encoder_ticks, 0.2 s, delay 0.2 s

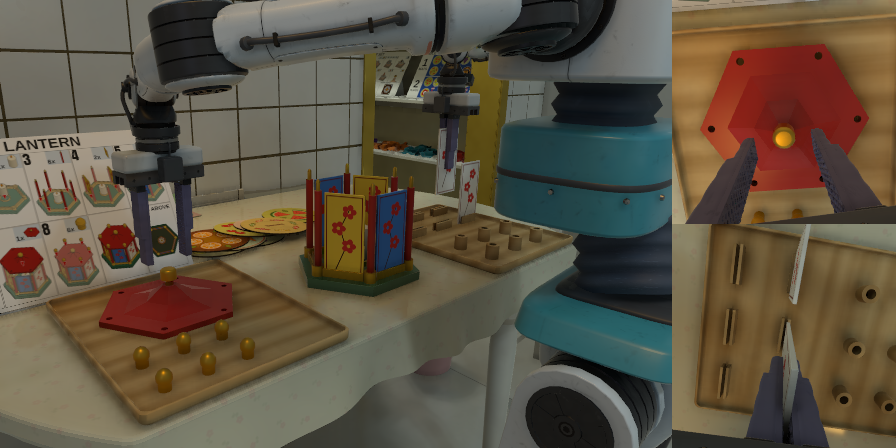R joints 100 56 -110 90 -84 79 -55, 497 -351 171, 0 0 -100, -100 5 0, 3. L joints 78 45 -88 66 85 -81 22, 561 354 102, 0 0 -100, 0 -100 0, 56. Torso joints 393. Base. Camera -203 745 391, 67 -69 -28, -71 -70 1
3190,2689,802,3068,1089,2949,1419,3,2938,2557,1047,2803,3012,1125,2299,56,393,0,0,2048

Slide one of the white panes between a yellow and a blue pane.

3292,2639,832,3071,1157,3059,1351,0,2938,2557,1047,2803,3012,1124,2299,56,392,0,0,2048
